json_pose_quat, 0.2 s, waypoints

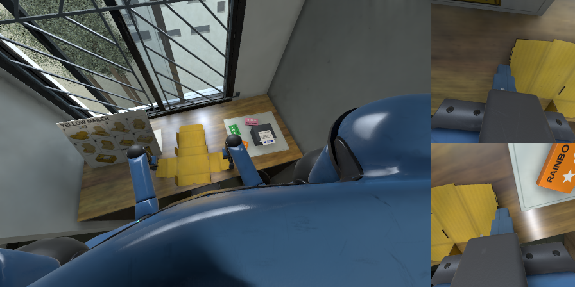R 361 -199 29, 0 -1 -100, -19 -98 1, 0. L 445 240 30, 0 2 -100, -19 -98 -2, 0. Base. Camera 90 -19 864, 42 -14 -89, -31 -95 0
{"right": {"position": [0.361, -0.199, 0.029], "rotation": [0.007, 0.995, -0.097, -0.001], "gripper": 0.000}, "left": {"position": [0.445, 0.240, 0.030], "rotation": [0.009, -0.995, 0.095, -0.001], "gripper": 0.000}, "base": [0.000, 0.000, 0.000]}

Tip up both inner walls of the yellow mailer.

{"right": {"position": [0.383, -0.185, 0.030], "rotation": [-0.002, 0.997, -0.071, 0.001]}, "left": {"position": [0.444, 0.250, 0.031], "rotation": [0.000, -0.998, 0.069, 0.001]}}
